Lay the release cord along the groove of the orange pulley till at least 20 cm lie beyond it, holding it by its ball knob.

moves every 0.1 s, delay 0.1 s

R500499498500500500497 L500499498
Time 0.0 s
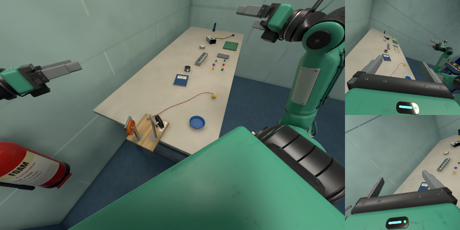C552 R566524377450507587581540543110e628604313 L432542332568507573572472436110e357592227

R501506500499501499500
R501516503498502497494
R502529507496503495500
R504541510495504493493
R505548511494505492500
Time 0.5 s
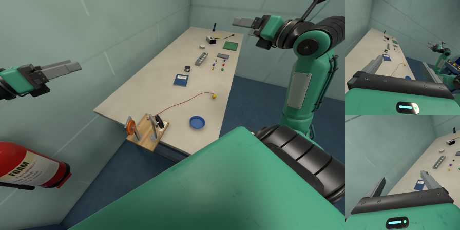C552 R567533380454514588584537538094e627608310 L432542332568507573572472436110e357592227

R505551511494505491494
R506551510494505491500
R506551510493505492493e496516477
R505551509493505492500e496514478
R505551508494505492493e497512478
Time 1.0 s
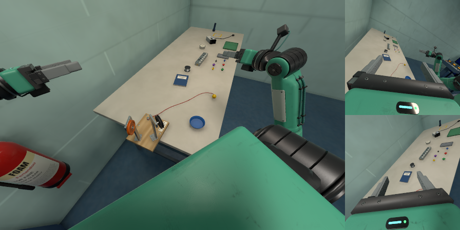C552 R570565387467532589593526525081e625620294 L432542332568507573572472436110e357592227

R505551507494505492500e497511478
R505552507494505492496e497510480 L500499499
R505552507494505492500e496509481
R505551506494505492500e496508483
R506551505494504492500e495508484
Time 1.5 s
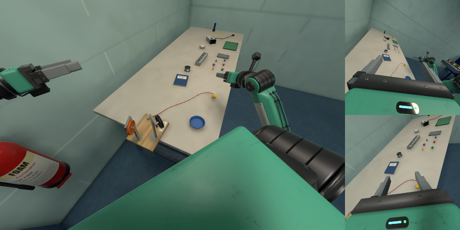C552 R573590392480545587598515515070e623625284 L432542332568507573572472436110e357592227

R505552504494504493500e505499485
R505551503495504493500e510492488
R505548503495504493500e504497491
R504539502496504495500e496504495
R503528501497503496500e495505497
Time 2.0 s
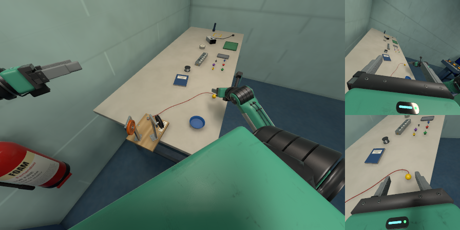C552 R576618395493555583600503506070e624625276 L432542332568507573572472436110e357592227

R501516499e497504499
R500505499499500499500e499502500
hold
R500499499
hold
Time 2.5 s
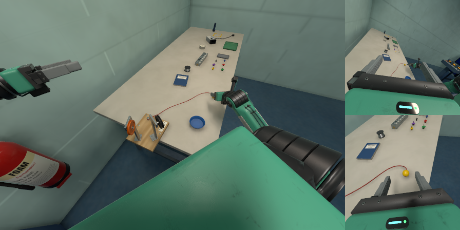C552 R576624395496557582600500505070e623627275 L432542332568507573572472436110e357592227

hold
R501498499
R501497498
hold
hold
R500500500500500500494
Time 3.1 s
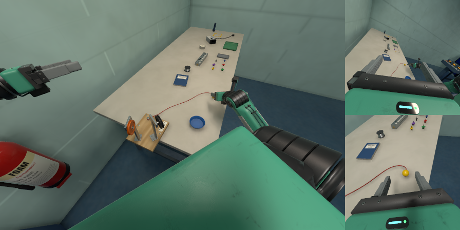C552 R577624395496557582600500505070e623626275 L432542332568507573572472436110e357592227

R501506506
R503512514501500500492
R505519519
R506522522500500501494
R503522520
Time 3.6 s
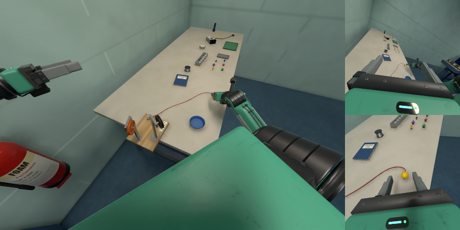C552 R578629400497557582600500504056e622627277 L432542332568507573572472436110e357592227

R500520515e498500510
R500517510e504495509
R500513507e504495507
R500507503
hold
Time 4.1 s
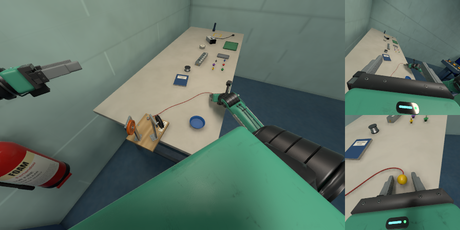C552 R578640409496557582600500505050e623626282 L432542332568507573572472436110e357592227

hold
R500499499500500500460
R500499499500500500460
R500499499500500500460
R500499499500500500490
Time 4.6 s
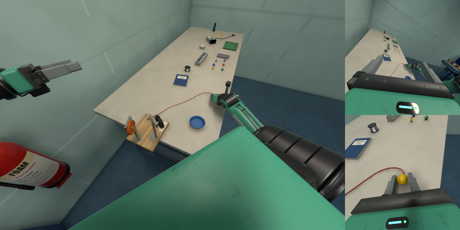C552 R578641409496557582600501505028e623626282 L432542332568507573572472436110e357592227

R500499499500500500490
R500499499500500500490
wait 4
R496489495
R491479491500499500500
R485469484499497502500e508492503
R479464478498494503500e510489503
